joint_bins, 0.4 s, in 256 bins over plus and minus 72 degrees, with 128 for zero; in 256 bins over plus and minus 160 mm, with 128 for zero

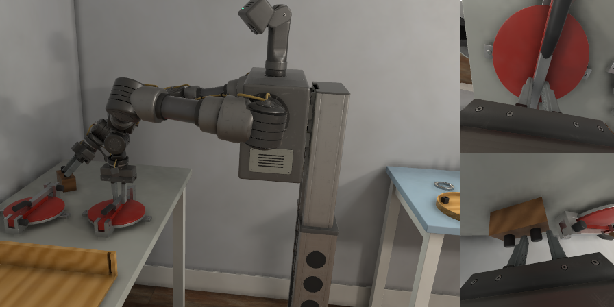R joints 78 16 -97 40 -30 8 83, 819 -161 73, 57 41 -71, -58 82 0, 37. L joints 96 -8 -123 72 -59 16 83, 552 -3 54, 1 0 -100, 100 1 1, 19. Torso joints 775. Base. Camera 48 1264 688, 9 -94 -33, -99 -11 4

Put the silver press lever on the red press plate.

128 127 128 126 128 129 128 1 128 128 128 128 128 128 128 86 128 128 128 128
